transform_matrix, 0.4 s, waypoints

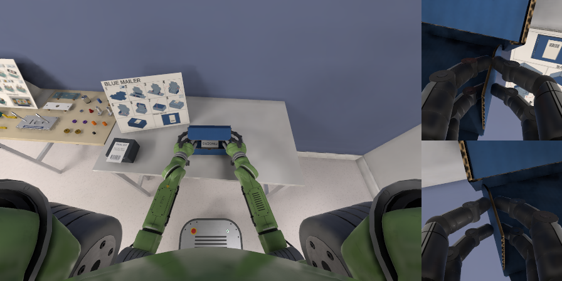R 555 -102 113, 94 17 -30, -11 98 19, 1, tips 18 -8 146, 18 10 147, -18 12 148, -18 -5 145. L 555 109 112, 94 -15 -31, 10 98 -19, 0, tips 19 6 146, 18 -7 147, -18 -8 146, -18 5 145. Base. Head 0 58. Camera 100 0 794, 53 0 -85, 0 -100 0
right matrix: -0.325 -0.113 0.939 0.555 0.144 0.976 0.167 -0.102 -0.935 0.189 -0.301 0.113; gripper: 0.001; thumb: 0.018 -0.008 0.146; index: 0.018 0.010 0.147; middle: -0.018 0.012 0.148; ring: -0.018 -0.005 0.145
left matrix: -0.329 0.099 0.939 0.555 -0.144 0.978 -0.153 0.109 -0.934 -0.185 -0.307 0.112; gripper: 0.000; thumb: 0.019 0.006 0.146; index: 0.018 -0.007 0.147; middle: -0.018 -0.008 0.146; ring: -0.018 0.005 0.145
base: 0.000 0.000 0.000
head: 0.000 1.012

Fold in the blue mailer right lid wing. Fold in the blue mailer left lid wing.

right matrix: -0.327 -0.111 0.938 0.551 0.145 0.975 0.166 -0.103 -0.934 0.190 -0.303 0.111; gripper: 0.028; thumb: 0.019 -0.026 0.146; index: 0.018 0.024 0.147; middle: -0.018 0.025 0.146; ring: -0.018 -0.023 0.146
left matrix: -0.327 0.098 0.940 0.555 -0.149 0.977 -0.154 0.109 -0.933 -0.191 -0.305 0.112; thumb: 0.019 -0.010 0.137; index: 0.018 0.018 0.133; middle: -0.018 0.015 0.133; ring: -0.018 -0.009 0.138
head: -0.002 1.011
